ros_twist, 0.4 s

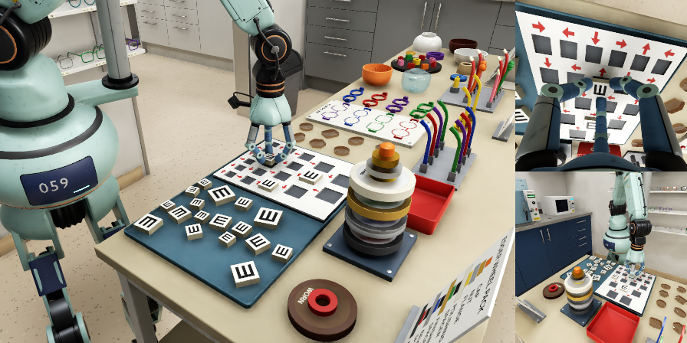R 262 414 36, 0 0 -100, 2 100 0, 28, tips 0 -23 146, 20 11 146, -17 10 146. Base. Camera 905 -59 485, -70 48 -52, 57 82 -2

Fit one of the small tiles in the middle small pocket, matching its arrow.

twist: {linear: {x: 0.001, y: 0.002, z: -0.005}, angular: {x: 0.00, y: 0.00, z: -0.04}}
gripper: {position: 0.012}
thumb: {thumb_x: 0.000, thumb_y: 0.000, thumb_z: 0.000}
index: {index_x: 0.000, index_y: 0.000, index_z: 0.000}
middle: {middle_x: 0.000, middle_y: 0.000, middle_z: 0.000}
cmd_vel: {linear: {x: 0.000, y: 0.000}, angular: {z: 0.000}}
